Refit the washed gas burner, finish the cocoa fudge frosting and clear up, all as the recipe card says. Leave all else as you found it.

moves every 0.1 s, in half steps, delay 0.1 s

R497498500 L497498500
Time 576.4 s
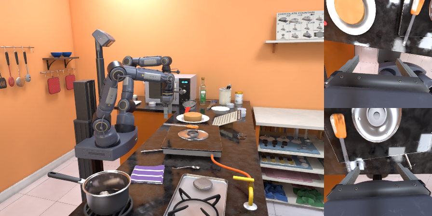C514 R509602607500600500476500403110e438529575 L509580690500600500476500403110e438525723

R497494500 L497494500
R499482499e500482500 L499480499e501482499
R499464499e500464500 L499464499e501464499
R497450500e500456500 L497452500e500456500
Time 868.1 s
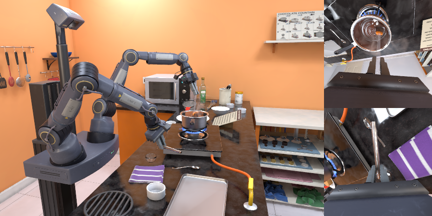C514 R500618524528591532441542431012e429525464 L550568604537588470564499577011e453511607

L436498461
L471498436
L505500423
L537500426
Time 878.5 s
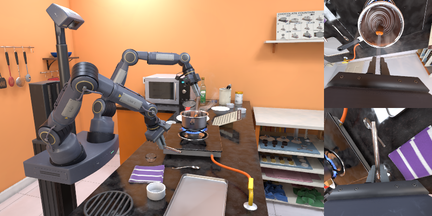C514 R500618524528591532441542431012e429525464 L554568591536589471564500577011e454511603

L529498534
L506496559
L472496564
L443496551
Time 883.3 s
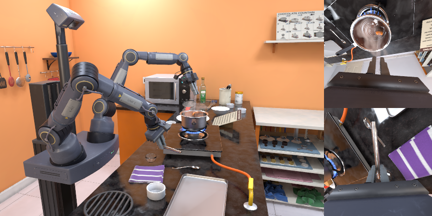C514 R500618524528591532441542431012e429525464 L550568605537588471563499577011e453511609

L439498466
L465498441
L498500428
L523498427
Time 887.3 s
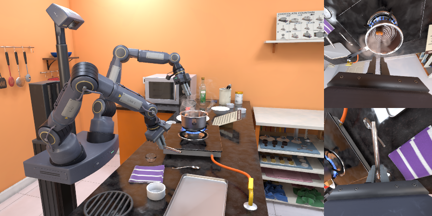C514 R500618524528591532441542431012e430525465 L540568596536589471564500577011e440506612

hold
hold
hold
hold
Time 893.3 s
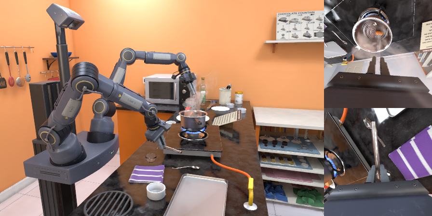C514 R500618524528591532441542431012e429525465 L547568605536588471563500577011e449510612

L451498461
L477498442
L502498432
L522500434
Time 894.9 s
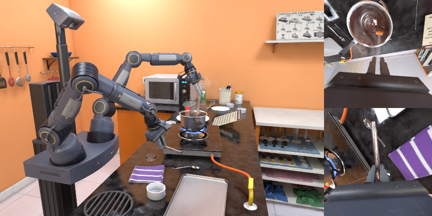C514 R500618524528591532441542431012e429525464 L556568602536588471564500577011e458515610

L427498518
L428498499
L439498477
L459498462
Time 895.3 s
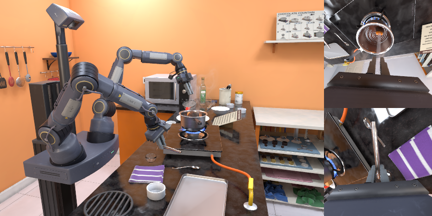C514 R500618524528591532441542431012e429525464 L542568604537588471564499577011e444508614

L481498458
L495498463
L499498477
L498498487
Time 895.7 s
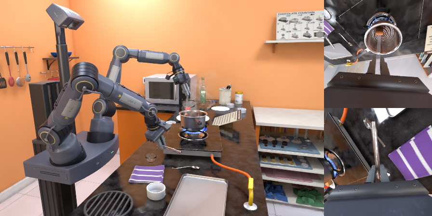C514 R500618524528591532441542431012e430525464 L539568597536589471564500577011e440507614

hold
hold
hold
hold
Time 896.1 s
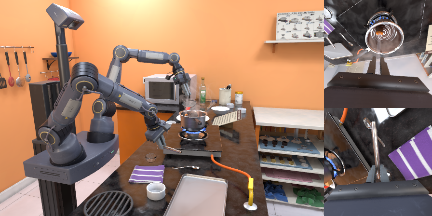C514 R500618524528591532441542431012e430525464 L539568596536589471564500577011e440507614

hold
hold
hold
hold
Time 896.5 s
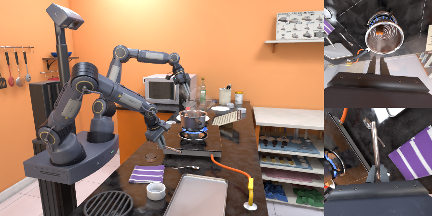C514 R500618524528591532441542431012e430525465 L539568596536589471564500577011e440507614

hold
hold
L502498504497500494500
L506498508492500490500
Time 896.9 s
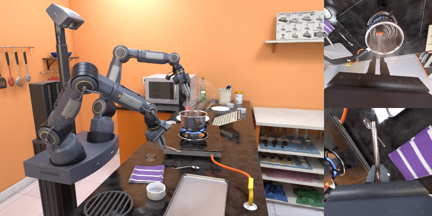C514 R500618524528591532441542431012e430525465 L539568596536588471564500577011e440507614

L512498514486500482500
L516500518482500475500
L508506524477500471500
L493512526476500470500
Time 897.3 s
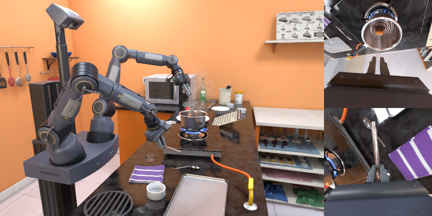C514 R499618524528591532441542431012e430525464 L542567599547580461564500577011e438507617

L479518527477500471500
L474524522479500470500
L470528524479500473500
L467532524479500476500
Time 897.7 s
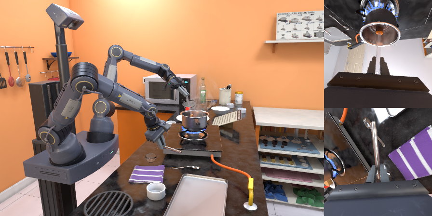C514 R499618524528591532441542431012e430525464 L538570605563558448564500577011e430506622

L469536523482500478500
L471542520480500477500
L475546515482502478500
L475546515483502480500
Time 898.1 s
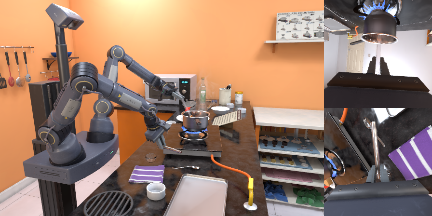C514 R499618524528591532441542431012e430525464 L531576610573534441563500578011e430507623

L479538514489502488500
L486526506495500493500
L490518505
hold
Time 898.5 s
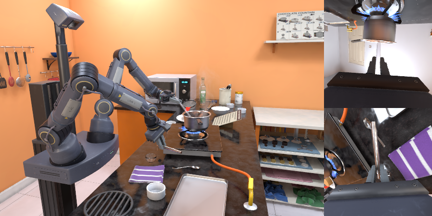C514 R500618524528591532441542431012e430525464 L528581613576519438563499577011e439510625

L496508502503500506500
L496508502
hold
hold
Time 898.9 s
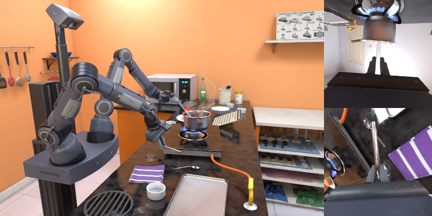C514 R499618524528591532441542431012e430525464 L528582613576518438564499577011e440510626

hold
hold
L496508502505500507525
hold
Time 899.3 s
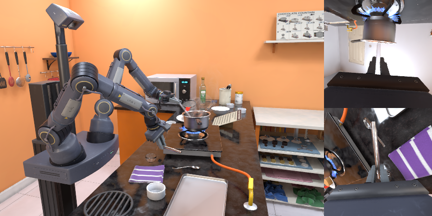C514 R499618524528591532441542431012e430525464 L528582613576518438564499577011e440510626

hold
hold
hold
hold
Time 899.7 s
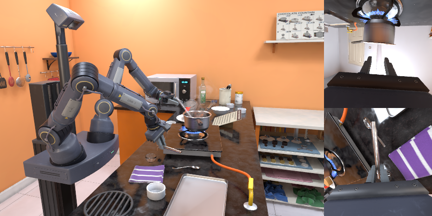C514 R500618524528591532441542431012e430525464 L528583613576521438563500577036e439510626

L496496499500500500500
L488494508
L474492517
L458488529
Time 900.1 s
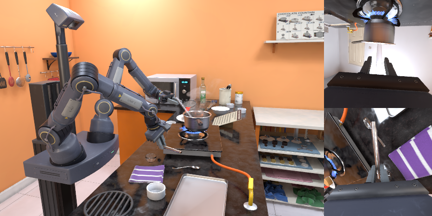C514 R500618524528591532441542431012e430525464 L526582615576521438563500577036e439510626

L444486538503500500500
L441488533508502497500
L443494521515502495500
L449502505524502492500
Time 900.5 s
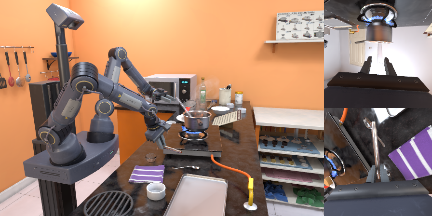C514 R499618524528591532441542431012e430525464 L516580622576523439564496577036e432508625

L453512492531502490500
L463524488533504490500
L473532489533504490500
L480538492535504488500
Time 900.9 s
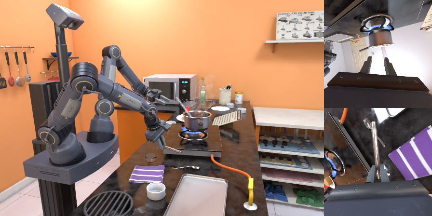C514 R499618524528591532441542431012e430525464 L507584621576531443564474572036e423505623

L481542494535502488500
L484546497533502490500
L484548497536504490500
L487548499536504490500
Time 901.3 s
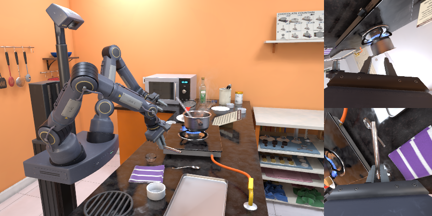C514 R500618524528591532441542431012e430525464 L504593620578538450562452562036e423505623

L487550499536502490500
L490548499533502490500
L489548498535502488500
L490550499536502487500
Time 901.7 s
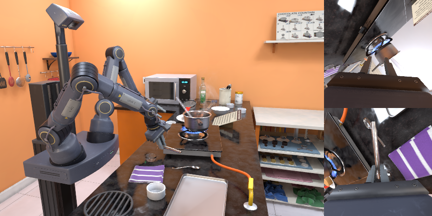C514 R500618524528591532441542431012e430525464 L502604620581543459559433546036e428507625

L490550499535504488500
L490548499536504490500
L489546498536504490500
L487548499535502488500
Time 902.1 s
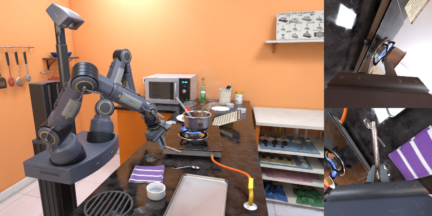C514 R500618524528591532441542431012e430525464 L500615619584546469553419525036e438511627

L487546499535502488500
L489548498535504488500
L490544499535504488500
L492534500526502492500
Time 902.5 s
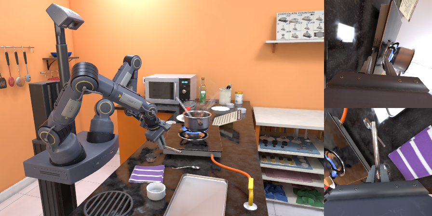C514 R500618524528591532441542431012e430525464 L498625619587545479546411502036e454520631

L493522499518500495500
L494510500511500497500
L496502499
hold
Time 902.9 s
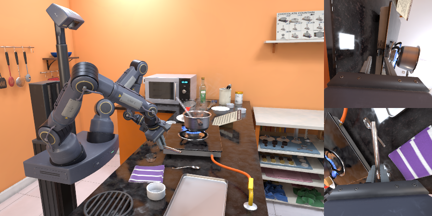C514 R500618524528591532441542431012e430525464 L497630620588544484543410491036e463528633

hold
hold
hold
hold
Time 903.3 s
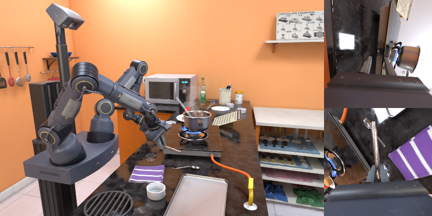C514 R500618524528591532441542431012e430525464 L497630619588544484543410491036e463528633

L501498499
hold
hold
hold
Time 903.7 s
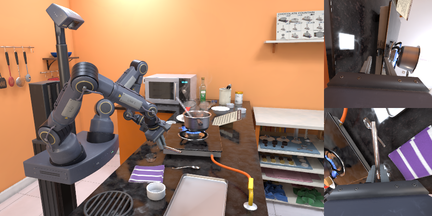C514 R500618524528591532441542431012e430525464 L497630619588544484543410491036e463528633

L499498499500500500480
hold
hold
hold
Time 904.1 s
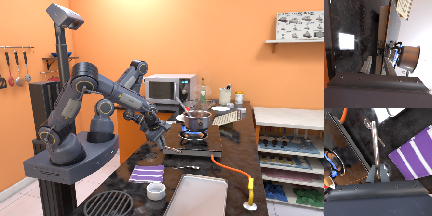C514 R500618524528591532441542431012e430525464 L498630619588544484543410491036e463528633

hold
hold
hold
hold
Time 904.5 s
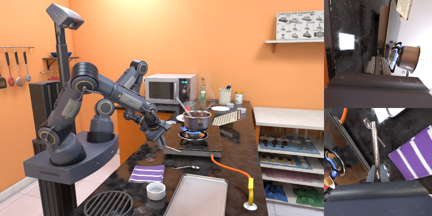C514 R500618524528591532441542431012e430525464 L498630619588544484543410491016e463528633

L503502497
L515512495499500499500
L528520490
L539522490497502500500
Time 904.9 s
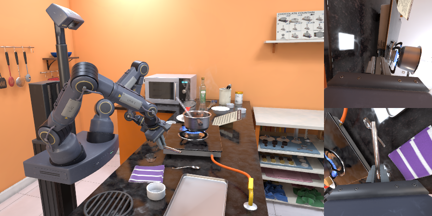C514 R499618524528591532441542431012e430525464 L500632619588544484543410492016e465529633

L538518491
L531508493
L518500495
L508498497
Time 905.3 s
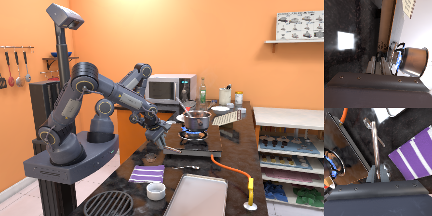C514 R500618524528591532441542431012e430525464 L508635617588544482543410492016e469532631

hold
hold
hold
L501496499501500499496
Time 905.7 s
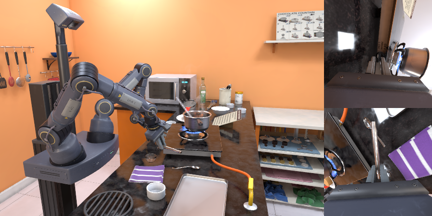C514 R500618524528591532441542431012e430525464 L508635617588544482544410492016e469532630

hold
hold
L499496499499500499497
L499496499
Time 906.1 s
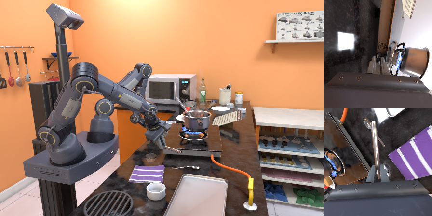C514 R500618524528591532441542431012e430525464 L508635617588544483544410492010e470532630

hold
L499496499504502498500
L499496499515508498497
L499498499528514496500
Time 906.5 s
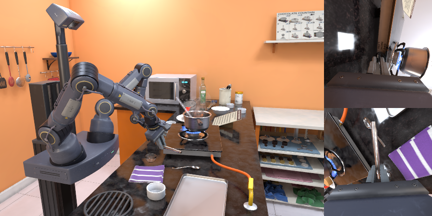C514 R500618524528591532441542431012e430525464 L508635617588544482543410490010e470533630

L500498500534516496500
L500496500534518496500
L500496500534518496500
L501496499535518494500
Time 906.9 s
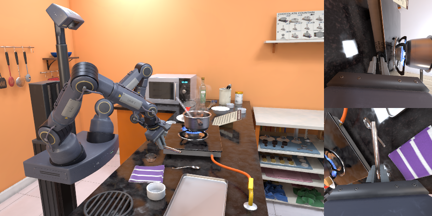C514 R500618524528591532441542431012e430525464 L508636617587546482538415465010e471532627

L503496500535518494500
L503496500535518494500
L503496500535518494500
L504496498535520494500
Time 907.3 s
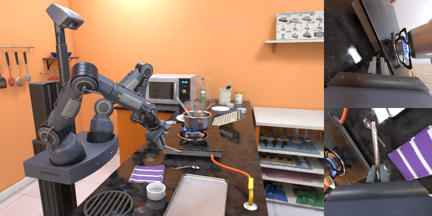C514 R499618524528591532441542431012e430525464 L507636617586548483530425441010e472531624

L504496498535520494500
L506496500532520494500
L506496500532520494500
L507496498534520493500
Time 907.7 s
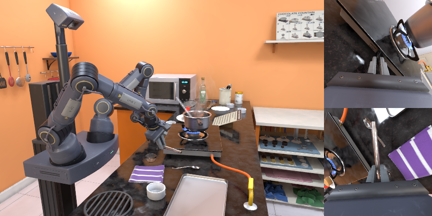C514 R499618524528591532441542431012e430525464 L507636617585550483519441421009e473531621

L507494498535520494500
L506494497534520496500
L506494497532520494500
L507494495532520494500
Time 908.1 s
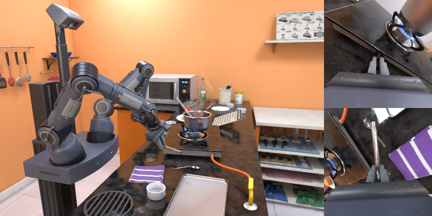C514 R500618524528591532441542431012e430525464 L507636618584552484506462408009e474530617

L507494495532520494500
L507494495532522494497
L507494495534522493500
L507496495534522493500e515506465
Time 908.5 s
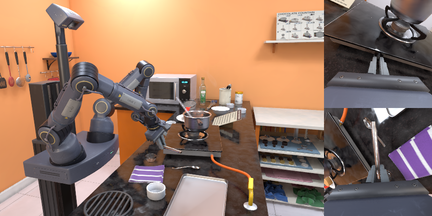C514 R500618524528591532441542431012e430525465 L507636618582554484492484402008e474530613

L507496495532522494500e522512452
L507496495529522494500e523516448
L505496494518514495500e515512465
hold
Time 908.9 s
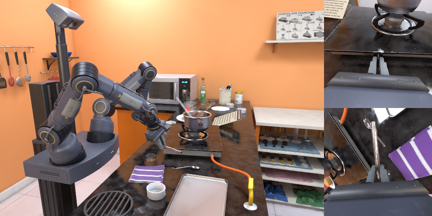C514 R500618524528591532441542431012e430525464 L508636618582555484477506403008e478531605

hold
hold
hold
hold
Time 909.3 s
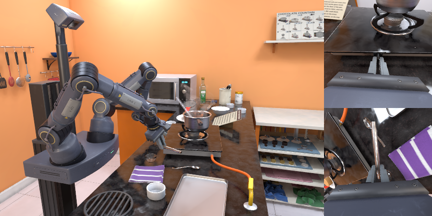C514 R500618524528591532441542431012e430525464 L508636618582555484477506403008e479532604

R484494499497496500500 L503496494503502497508e505506488
R466488502496492502500 L501496496e508508483
R439478507493484502500 Le510510480
R417470508489476503500 L498494496e509510478
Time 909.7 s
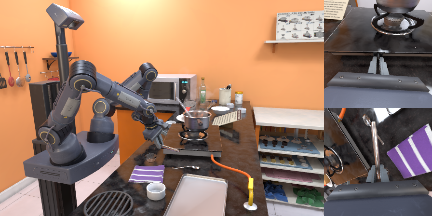C514 R495616525526592531443540428012e428523465 L508636618582555484477506403008e479533602

R404466510486472504500 L490488496e509508476
R402468513486472504500 L473482503e506506473
R412476517486472504500 L457464509e499496472
R425486523487472505500 L450446511e478472480
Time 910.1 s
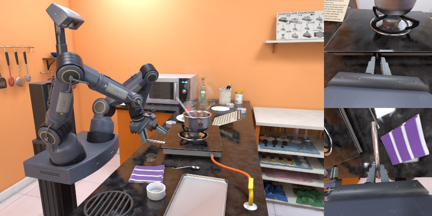C514 R476610527518595526458531415012e417516465 L505633618582555484476507403016e481534597

R438496533487472505500 L464424507e441432479
R452508541486472504500 L485410502e405404471
R468520550486472504500 L494408500e387406457
R483532555486472504500 L497414500e394428447
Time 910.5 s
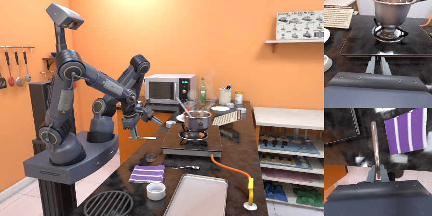C514 R464610535510598519476521405012e416514469 L498617620582554484476507403016e469521592

R497544562486472504500 L499434501
R508552569486472504500 L500456500
R515558573486474504500 L501478501
R519560574487474502500
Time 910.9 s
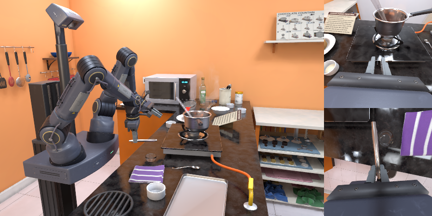C514 R464621549504599510496510401012e432519481 L498605620582555484476507403016e452511582

R518562573487472502500
R515560567490474502500
R509562546493482502500e544554559
R506562527496490502500e535548542
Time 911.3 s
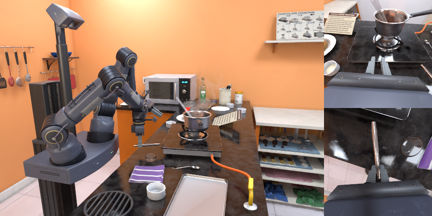C514 R468634564500600502515502401012e446530499 L499605620582555484476507403016e452511581

R502546510e520530523 L497498497
R500528503e511516512
R499512499e504506504
Re503502500
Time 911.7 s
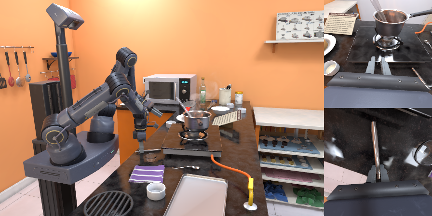C514 R469643566500600500517500402012e451538506 L498605620582554484476507403016e451511581

R497500497
hold
R497500497499500499512
hold
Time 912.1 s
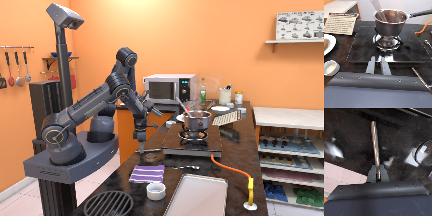C514 R469643566500600500517500402012e452538506 L498605620582554484477507403016e452511582

hold
hold
hold
hold
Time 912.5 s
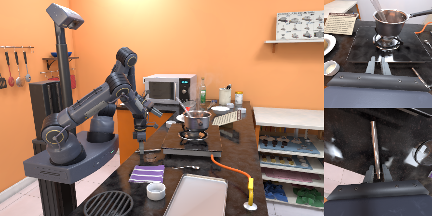C514 R469644566500600500518500402024e452538506 L499605620582554484476507403016e452511582

R499496499
R499482499
R497464497
R492446488500502500500
